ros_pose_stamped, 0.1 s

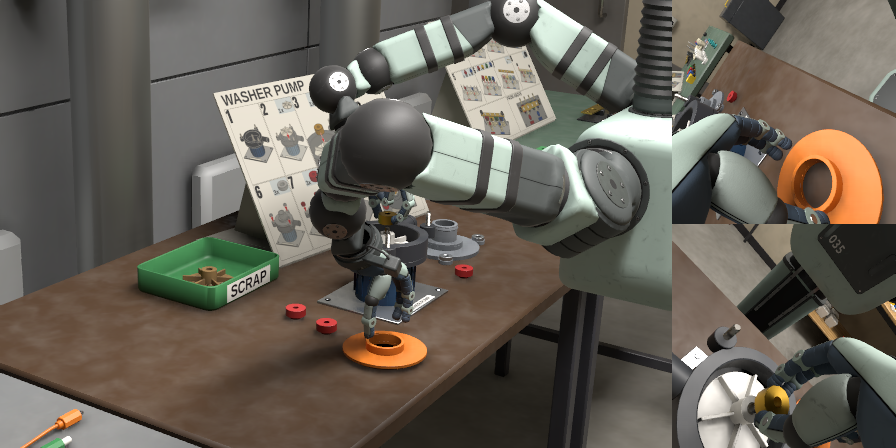R 428 11 135, 0 -2 -100, -100 8 0, 20, tips 12 23 104, 20 55 105, 5 56 104, -9 36 46. L 326 189 50, -1 0 -100, 9 100 -1, 61, tips 12 -3 105, 20 -76 106, 5 -76 106, -8 -34 56. Base. Camera -331 1405 643, 49 -81 -32, -85 -53 3
right_pose: {position: {x: 0.4281, y: 0.0106, z: 0.1354}, orientation: {x: 0.679, y: -0.734, z: 0.007, w: 0.009}}
right_gripper: {position: 0.0196}
right_thumb: {thumb_x: 0.0119, thumb_y: 0.0232, thumb_z: 0.1039}
right_index: {index_x: 0.0199, index_y: 0.0545, index_z: 0.1049}
right_middle: {middle_x: 0.0053, middle_y: 0.0563, middle_z: 0.1045}
right_ring: {ring_x: -0.0090, ring_y: 0.0365, ring_z: 0.0464}
left_pose: {position: {x: 0.3262, y: 0.1891, z: 0.0500}, orientation: {x: -0.046, y: -0.999, z: 0.003, w: 0.004}}
left_gripper: {position: 0.0606}
left_thumb: {thumb_x: 0.0124, thumb_y: -0.0029, thumb_z: 0.1045}
left_index: {index_x: 0.0201, index_y: -0.0761, index_z: 0.1058}
left_middle: {middle_x: 0.0051, middle_y: -0.0760, middle_z: 0.1056}
left_ring: {ring_x: -0.0081, ring_y: -0.0340, ring_z: 0.0555}
base: {forward: 0.0000, left: 0.0000, turn_left: 0.000}

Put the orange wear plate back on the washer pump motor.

right_pose: {position: {x: 0.4277, y: 0.0098, z: 0.1359}, orientation: {x: 0.679, y: -0.734, z: 0.007, w: 0.009}}
right_gripper: {position: 0.0046}
right_thumb: {thumb_x: 0.0129, thumb_y: 0.0353, thumb_z: 0.1007}
right_index: {index_x: 0.0192, index_y: 0.0506, index_z: 0.1038}
right_middle: {middle_x: 0.0050, middle_y: 0.0484, middle_z: 0.1013}
right_ring: {ring_x: -0.0089, ring_y: 0.0365, ring_z: 0.0463}
left_pose: {position: {x: 0.3270, y: 0.1885, z: 0.0503}, orientation: {x: -0.045, y: -0.999, z: 0.003, w: 0.004}}
left_gripper: {position: 0.0608}
left_thumb: {thumb_x: 0.0125, thumb_y: -0.0031, thumb_z: 0.1045}
left_index: {index_x: 0.0201, index_y: -0.0763, index_z: 0.1058}
left_middle: {middle_x: 0.0051, middle_y: -0.0762, middle_z: 0.1056}
left_ring: {ring_x: -0.0081, ring_y: -0.0340, ring_z: 0.0556}
base: {forward: -0.0001, left: 0.0001, turn_left: 0.000}
